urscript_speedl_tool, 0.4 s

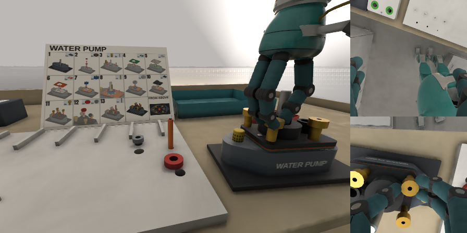R 164 75 229, 1 100 -1, -95 0 -31, 19, tips 0 -19 146, 12 18 147, -12 17 147. L -355 -209 -18, 0 100 0, 88 0 48, 126, tips 0 75 145, 12 -74 147, -12 -74 147. Base. Head -29 18. Camera 189, 0 31 95, 100 0 0

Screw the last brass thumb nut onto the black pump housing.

speedl(in_tool([0.004, 0.000, 0.001, 0.01, 0.01, 1.67]), a=5) # right
rq_move(251) # right
set_thumb([0.000, 0.030, -0.013]) # right
set_index([0.000, -0.025, -0.011]) # right
set_middle([0.000, -0.027, -0.009]) # right
speedl(in_tool([0.000, 0.000, 0.000, 0.00, 0.00, 0.00]), a=5) # left
rq_move(0) # left
set_thumb([0.000, 0.000, 0.000]) # left
set_index([0.000, 0.000, 0.000]) # left
set_middle([0.000, 0.000, 0.000]) # left
set_base([0.000, 0.000, 0.000])
set_head([0.00, 0.00])
